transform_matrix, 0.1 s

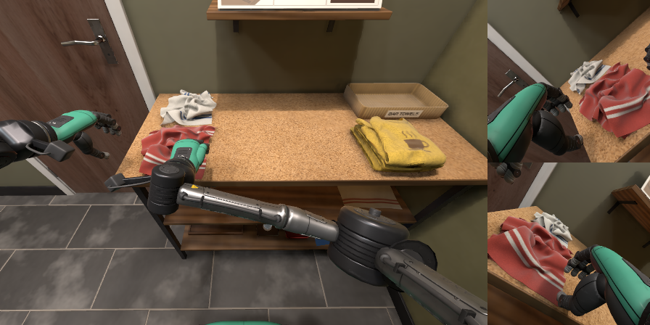R 519 142 855, 41 0 -91, 91 2 41, 36, tips 16 23 123, 21 74 125, 4 76 125, -13 77 122, -28 79 109. L 538 339 916, 37 -8 -93, -91 19 -38, 50, tips 15 -14 125, 21 -79 125, 4 -80 125, -13 -80 122, -28 -82 109. Base. Head 0 38. Camera 158 0 1257, 68 0 -74, 0 -100 0
right matrix: -0.019 0.913 0.406 0.519 1.000 0.022 -0.002 0.142 -0.010 0.406 -0.914 0.855; gripper: 0.036; thumb: 0.016 0.023 0.123; index: 0.021 0.074 0.125; middle: 0.004 0.076 0.125; ring: -0.013 0.077 0.122; little: -0.028 0.079 0.109
left matrix: -0.205 -0.907 0.368 0.538 -0.979 0.191 -0.075 0.339 -0.002 -0.376 -0.927 0.916; gripper: 0.050; thumb: 0.015 -0.014 0.125; index: 0.021 -0.079 0.125; middle: 0.004 -0.080 0.125; ring: -0.013 -0.080 0.122; little: -0.028 -0.082 0.109
base: 0.000 0.000 0.000
head: 0.000 0.661

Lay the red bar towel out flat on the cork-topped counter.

right matrix: 0.011 0.912 0.410 0.516 1.000 -0.006 -0.013 0.143 -0.010 0.410 -0.912 0.835; gripper: 0.044; thumb: 0.015 0.017 0.125; index: 0.021 0.076 0.126
left matrix: -0.206 -0.906 0.369 0.538 -0.979 0.191 -0.075 0.339 -0.002 -0.376 -0.926 0.916; index: 0.021 -0.079 0.126; little: -0.027 -0.082 0.109
